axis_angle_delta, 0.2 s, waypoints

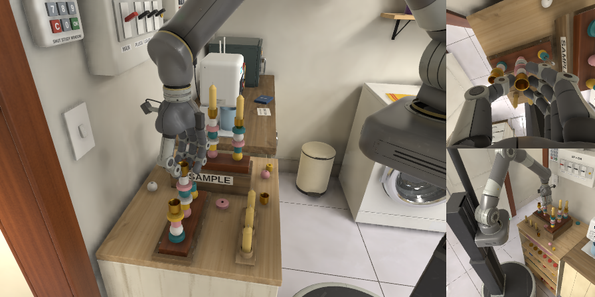R 453 415 191, 0 0 -100, 33 -94 0, 24, tips 0 -22 175, 30 18 176, 0 25 178, -30 18 176. Base. Camera -44 728 564, 65 -59 -48, -66 -75 2

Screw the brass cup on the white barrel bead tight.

position: 0.1 -0.1 0.0; rotation: 0.00 0.00 -1.00 26.7; gripper: 1.0; thumb: 0.0 0.6 -0.3; index: 0.0 0.2 0.0; middle: 0.0 -0.7 -0.2; ring: 0.0 0.0 0.0
base: 0.0 0.0 0.0
